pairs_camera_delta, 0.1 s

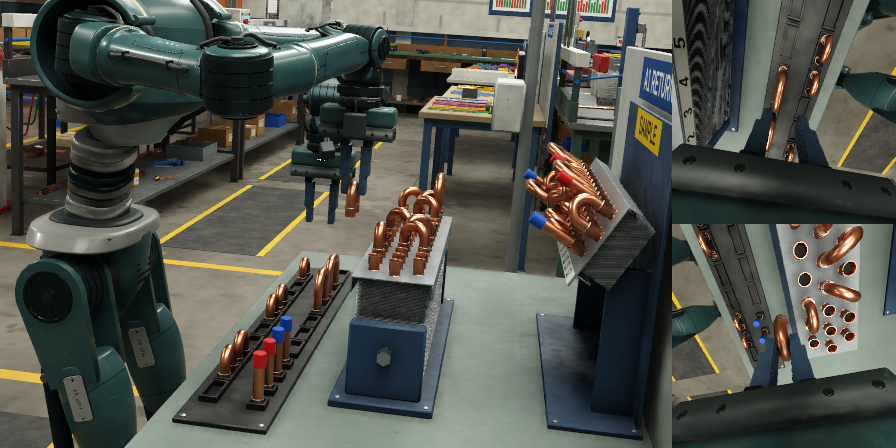R 27 -57 1459, -6 98 21, 98 10 -15, 15. L -28 -15 1753, -6 97 22, -98 -10 16, 29. Base. Camera 536, 6 -98 -21

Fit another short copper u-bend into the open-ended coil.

R: position x=+43 y=-8 z=-20 rotation rx=+0.0 ry=+0.0 rz=-0.2 grip=-15 | L: position x=-34 y=+40 z=+5 rotation rx=-0.1 ry=+0.0 rz=+0.1 | base forward=+0 left=+0 turn_left=+0.0
